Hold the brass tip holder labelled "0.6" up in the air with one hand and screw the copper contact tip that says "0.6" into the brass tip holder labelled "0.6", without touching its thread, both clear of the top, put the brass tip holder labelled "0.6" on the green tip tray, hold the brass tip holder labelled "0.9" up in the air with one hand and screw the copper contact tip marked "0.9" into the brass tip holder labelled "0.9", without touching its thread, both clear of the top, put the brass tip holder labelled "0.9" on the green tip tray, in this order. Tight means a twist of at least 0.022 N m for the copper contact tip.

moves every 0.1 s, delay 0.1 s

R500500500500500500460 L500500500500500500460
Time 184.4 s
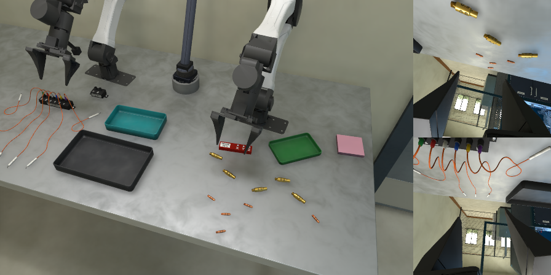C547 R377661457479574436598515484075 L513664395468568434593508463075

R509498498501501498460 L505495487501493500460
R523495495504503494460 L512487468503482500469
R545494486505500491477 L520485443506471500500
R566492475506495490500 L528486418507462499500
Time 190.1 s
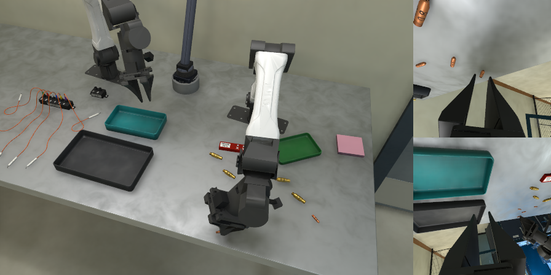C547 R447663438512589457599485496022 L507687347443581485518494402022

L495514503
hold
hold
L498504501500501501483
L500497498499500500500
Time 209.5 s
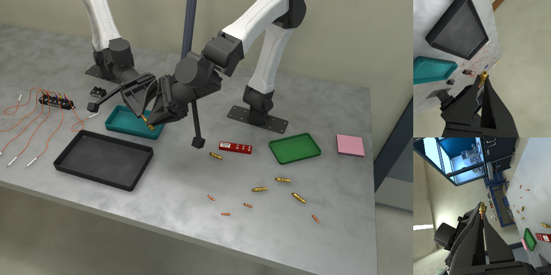C547 R451650401556511418519595526005 L460642398413549505453420463010

R512488510562509410500
R513483510562509410500
R513481507561509410500
R512480503560508410500
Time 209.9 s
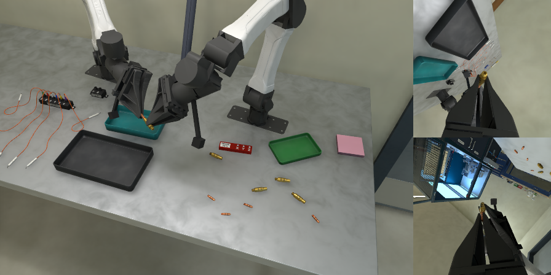C547 R452650402557512419573538557005 L460642398413549505453420463010

R510477501559508409500
R508474499559509409500
R505478497559509410500
R501482497560510410500
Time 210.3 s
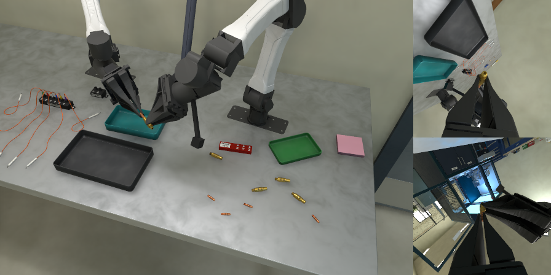C547 R453649403557512419576455547005 L459641398412548506454420463010

R498484495559511411500
R495485493557511413500
R492489492554511418500
R491494493550511425500
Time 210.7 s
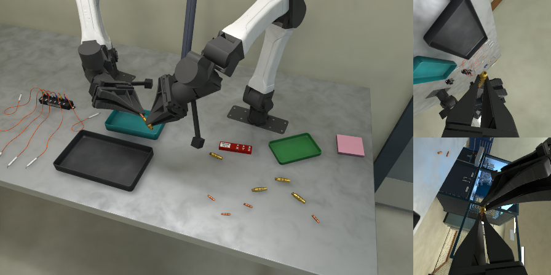C547 R453647402558512420526404504005 L459641398412548505454419463010

R494500494541510440500
R497505496531508456500
R498507497521506471500
hold
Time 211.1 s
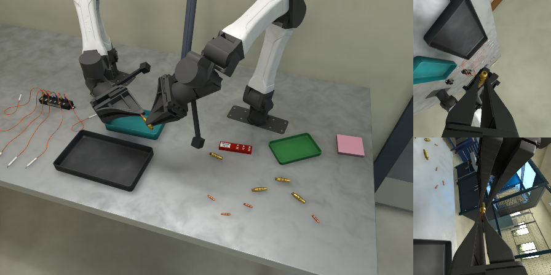C547 R453646401559511420476408470005 L459641398412548505454419463010

hold
R494502496493502512522
R491497495479501532500
R494497497465497551500
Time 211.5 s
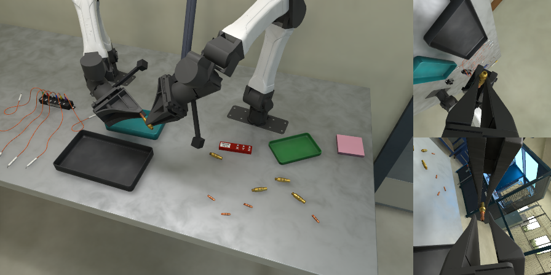C547 R453647401558511420469411466027 L460641398412548505454419463010

R498496499455493566500
R498490498446491576500
R497491497442490582500
R495496497441491586500
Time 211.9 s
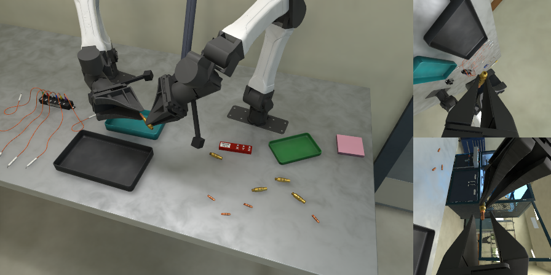C547 R452646401557511419514401497027 L460641398412548505454419463010

R494501498441491588500
R493506499442491589500
R491508500442491590500
R490501497440492589500
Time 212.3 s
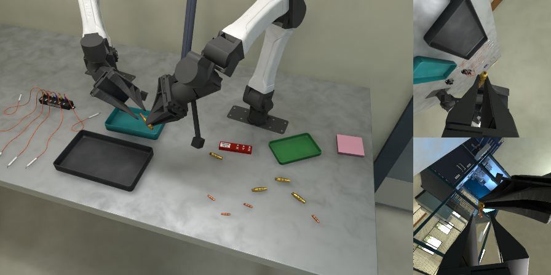C547 R453646402557510418569441541027 L460641398412548505454419463010

R490494495438493588500
R491497494439492588500
R491503494440492589500
R493502495439492589500
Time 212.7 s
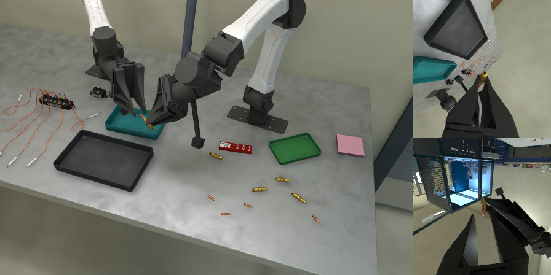C547 R453647402557510419579521558027 L460641398412548505454419463010

R495497495438491588500
R498495496438490587500
R500496497439490585500
R499498498443490580500
